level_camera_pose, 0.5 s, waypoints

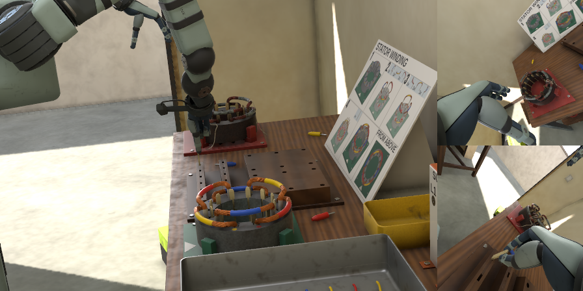R -98 490 1513, -2 100 -1, -6 1 100, 0, tips 12 31 105, 13 50 106, 5 37 62, -8 34 55. L -208 277 1792, 1 100 0, -93 1 -37, 81, tips 13 10 103, 18 -89 104, 3 -89 105, -11 -90 102. Base. Camera 574, -3 31 95, 99 10 0
R475622628498600499494501600000t500500500i500500500m500500500r500500500 L448569698501600500407501463081t500500500i500500500m500500500r500500500 B500500500

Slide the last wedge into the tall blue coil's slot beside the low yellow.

R476616628t500502499i500499499m500500499r500500499 L448569698501600501407501463081
